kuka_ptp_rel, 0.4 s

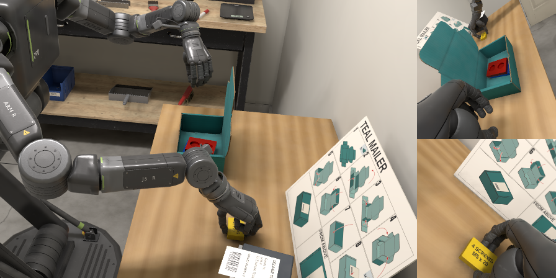R joints 55 41 -56 67 52 -52 18, 626 -326 867, 0 0 -100, 100 8 0, 35, tips 15 21 124, 24 72 125, 6 70 125, -10 40 63, -21 39 57. L joints 41 42 -27 103 75 -83 -30, 471 203 981, 5 1 -100, -43 90 -2, 22, tips 15 -28 124, 21 -65 125, 4 -66 125, -13 -65 122, -28 -68 109. Torso joints 342. Base. Camera 536 -1087 1637, 0 83 -56, 100 5 8

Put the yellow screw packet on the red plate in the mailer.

R: PTP_REL {A1 6.58, A2 3.35, A3 0.12, A4 7.47, A5 4.04, A6 -8.93, A7 0.25}
R: GRIP(20.1)
R: SET_thumb({thumb_x 0.2, thumb_y 1.1, thumb_z -0.4})
R: SET_index({index_x -0.1, index_y -1.3, index_z 0.2})
R: SET_middle({middle_x 0.2, middle_y -1.7, middle_z 0.4})
R: SET_ring({ring_x 0.1, ring_y -0.1, ring_z -2.6})
R: SET_little({little_x -0.5, little_y -0.1, little_z -1.6})
L: GRIP(21.6)
